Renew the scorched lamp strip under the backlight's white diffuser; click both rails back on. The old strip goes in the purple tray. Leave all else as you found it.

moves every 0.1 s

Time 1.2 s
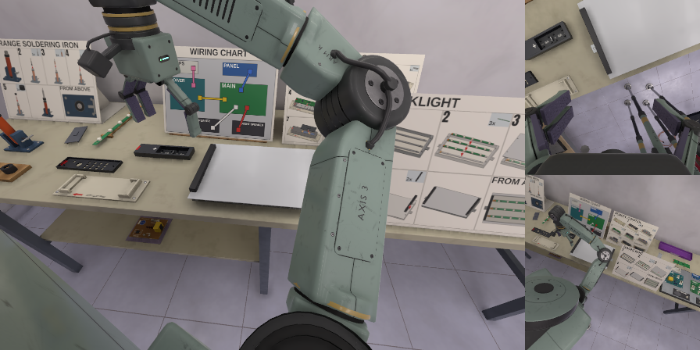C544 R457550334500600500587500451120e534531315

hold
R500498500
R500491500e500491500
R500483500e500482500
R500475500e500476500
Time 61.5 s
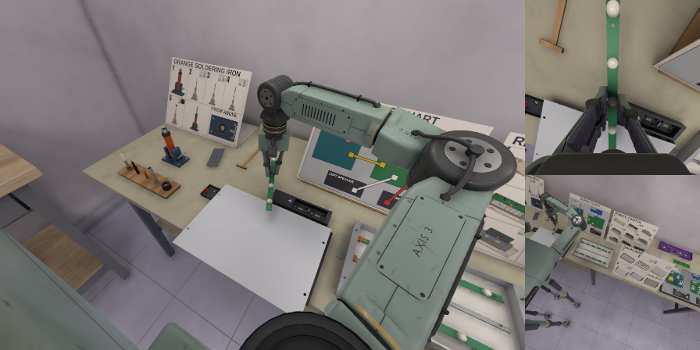C544 R511610365500600501600500492015e573551299

R539501445498481500500e539503449
R543501449498481500500e537506445
R546501451499481500500e534511442
R550502452499481500500e530513438
R550502455499481500500e524514438
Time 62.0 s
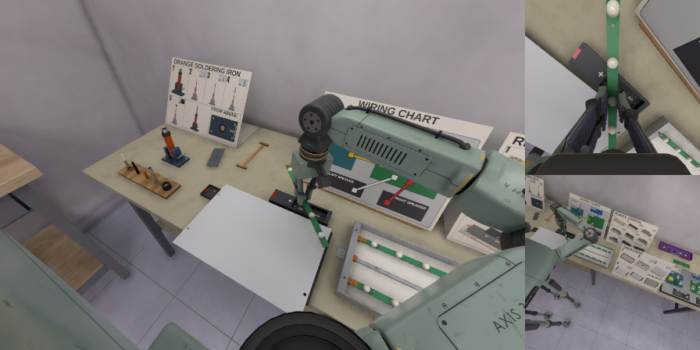C544 R531610341500600501598500522015e592554270

R551502455499480500500e519515435
R552501455499480500500e515518432
R551501455499481499500e509519434
R550501456499481499500e503518436
R551502455499481500500e495506433
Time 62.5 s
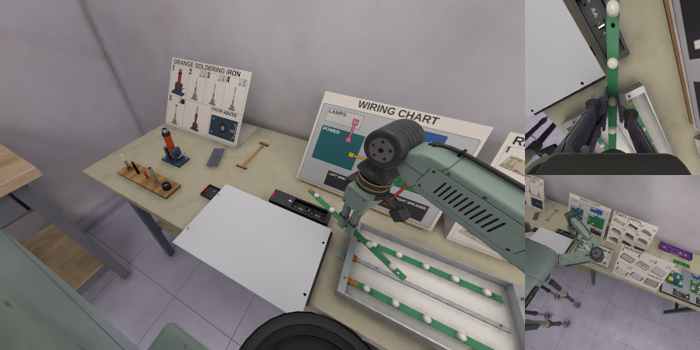C544 R556611318500600501584500554015e598564235

R551502455499481500500e489500434
R551501456500481500500e486506438
R551501455500481499500e481500441
R550502456499482499500e480500448
R546503460499483499500e481503458
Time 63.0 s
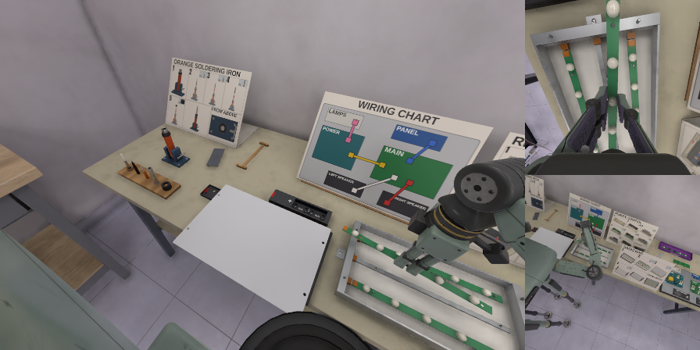C544 R585612293500600500559500581015e590565204

R532513472500488500500
R519523484500493500500
R506524495
R502519499
R500510501500500499500
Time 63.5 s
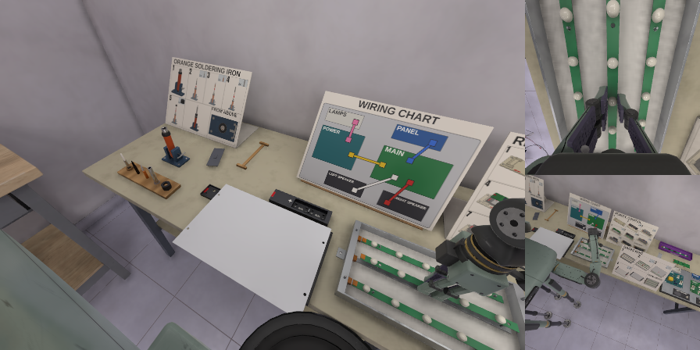C544 R594620285500600500549500587015e587572195

hold
hold
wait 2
R500501499
R499502499
R499504499
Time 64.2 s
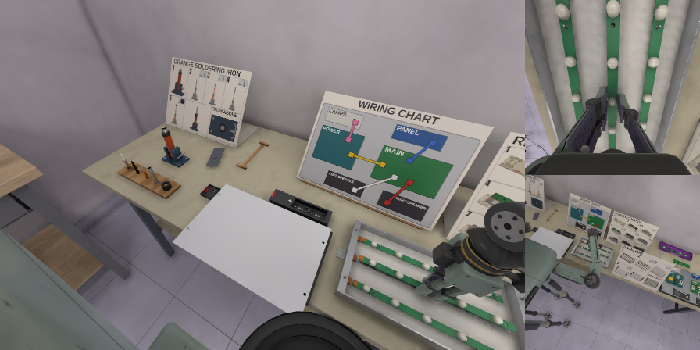C544 R594622285500600500549500587015e587572195

R499505499
R500505500
R500505500
R500505500
R500505500
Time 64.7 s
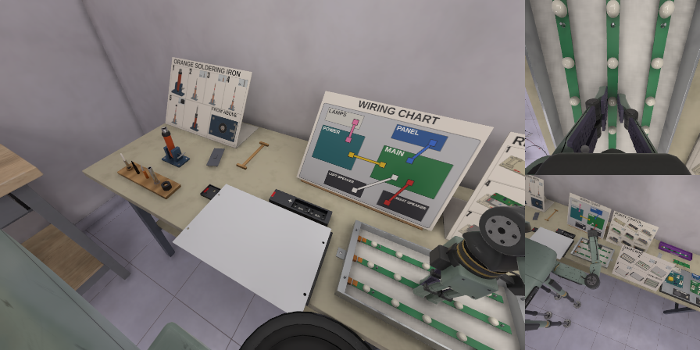C544 R594624284500600500549500587015e586574195

R500500500
hold
hold
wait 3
R500500500500500500515
hold
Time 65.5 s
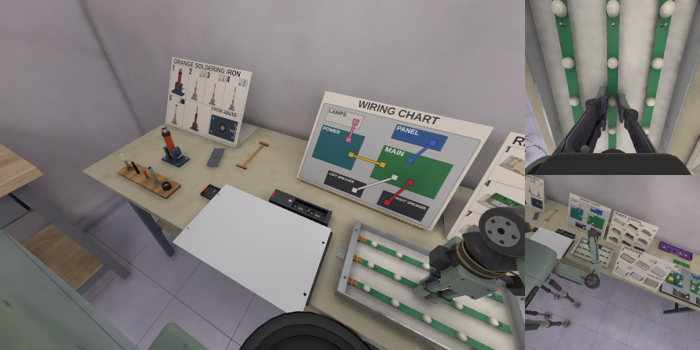C544 R594624285500600500549500587015e586574195

hold
hold
hold
R500497500
R500492500
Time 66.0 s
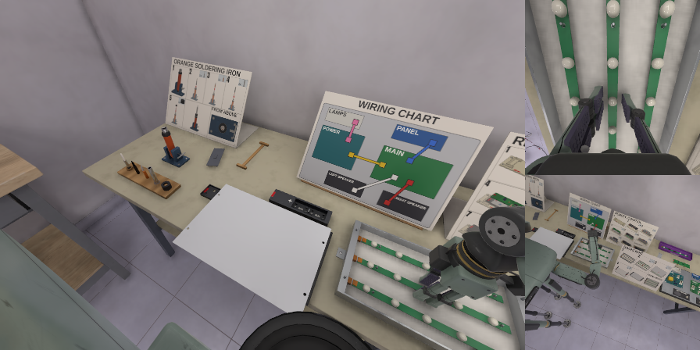C544 R594624284500600500549500587030e586574195

R500484500
R500477500
R500473500e499479503
R500471500e496467501
R500476500e495470500
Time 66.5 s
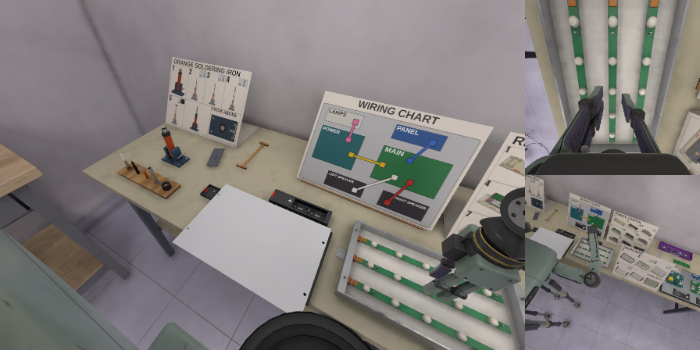C544 R594614285500600500549500587030e586565196

R500484500e497483501
R500492500
R500497500
hold
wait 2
B495499500
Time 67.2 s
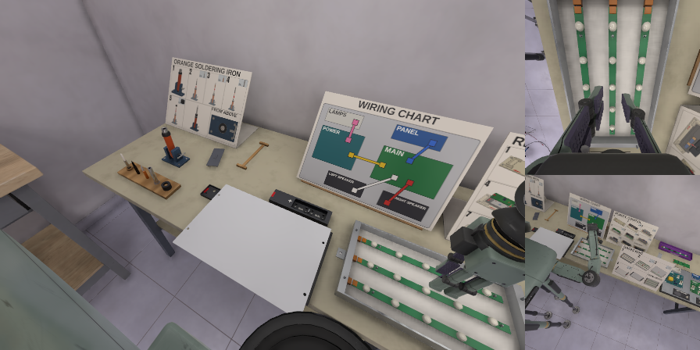C544 R594608284500600500549500587030e585561196

B488497500
B479494500
R500499499500500500500 B471492500
B463491500
B456489500
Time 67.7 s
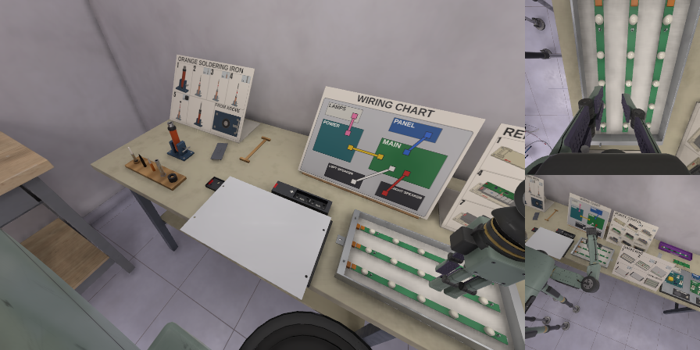C544 R594608284500600500549500587030e585560196

B449487500
B444485500
B438484500
B435484500
B432483500
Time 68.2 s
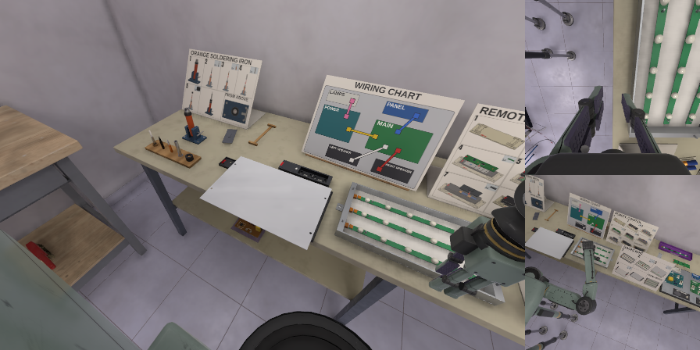C544 R594608285500600500549500587030e585561196

B429482500
B429481500
B428481500
B429482500
B431483500
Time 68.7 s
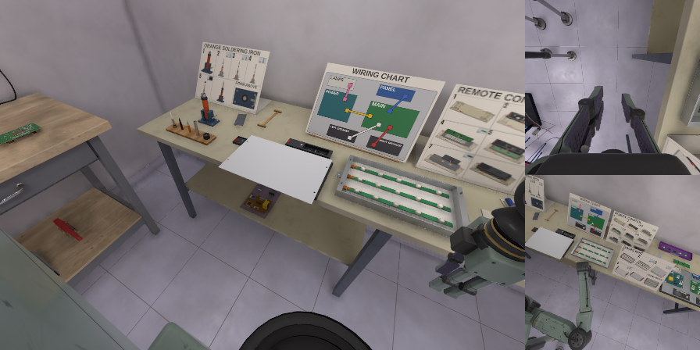C544 R594608285500600500549500587030e585561196

B434483500
B437484500
B443485500
B448487500
B453488500
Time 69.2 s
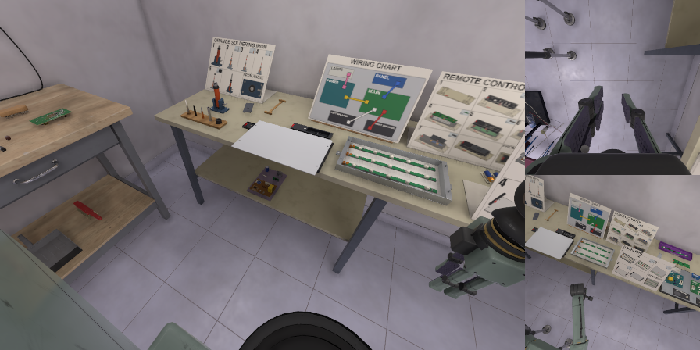C544 R594608285500600500549500587030e585561196

B461490500
B469492500
B477494500
B485496500
B493498500
